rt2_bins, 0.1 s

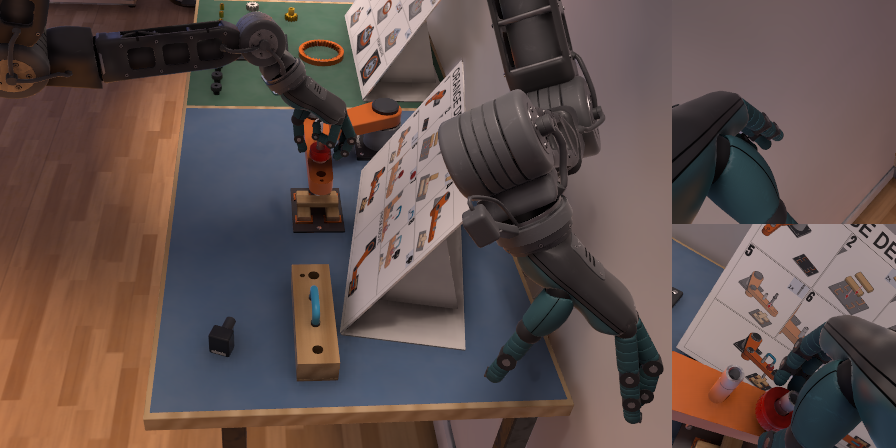R -80 89 901, 0 -1 -100, 20 98 -1, 44, tips 15 17 124, 24 76 126, 7 77 126, -10 41 60. L 585 240 1116, 26 -9 -96, -37 -93 -1, 96, tips 15 12 123, 21 -106 124, 4 -106 125, -13 -107 122. Camera 957 -28 1628, -75 11 -65, 9 99 7

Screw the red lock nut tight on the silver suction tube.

0 128 128 128 128 128 167 136 128 128 128 128 128 128 128 128 127 128 129 129 128 128 128 128 128 128 0 128 128 128 128 128 128 128 128 128 128 128 128
